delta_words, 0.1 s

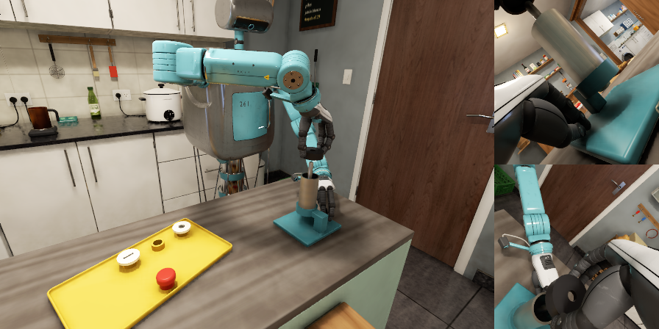R 178 200 625, 0 100 0, 84 0 55, 52, tips 15 10 124, 24 76 126, 7 76 125. L 237 410 635, -2 78 -62, 2 62 78, 0, tips 13 -48 122, 22 -51 126, 4 -51 127. Base. Camera 437, 0 36 93, 100 -1 0

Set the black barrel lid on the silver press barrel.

R right 1 down 15 near 1 tipaway 0 close 15t501521497i499490499m500489497 L right 2 down 6 away 1 tipaway 1t503501501i499508497m501505498 B500500500
